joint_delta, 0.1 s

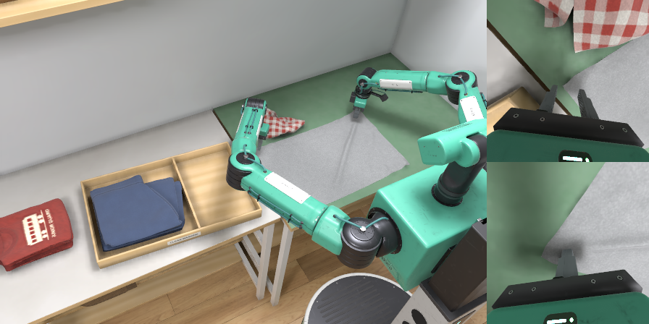R joints 96 32 -121 65 -72 67 -18, 731 -305 793, 0 0 -100, -71 70 0, 0. L joints 88 26 -101 64 94 -78 -8, 741 208 821, 0 -1 -100, -71 -71 1, 42. Torso joints 557. Base. Camera -319 819 2166, 57 -30 -76, -45 -89 3

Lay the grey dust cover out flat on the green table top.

R501500499499497499500501 L500500500499500499500500 B500500500
